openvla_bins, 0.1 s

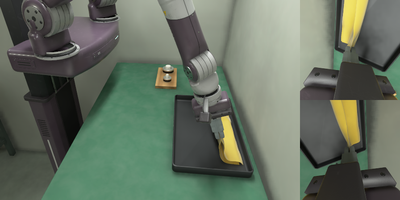R 200 95 661, 36 79 49, 93 -24 -28, 2. L 221 -37 868, 44 77 46, -89 31 33, 2. Base. Camera 552, -1 -83 -55

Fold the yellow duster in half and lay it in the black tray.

121 133 132 127 128 128 0 121 133 132 128 128 128 0 128 128 128
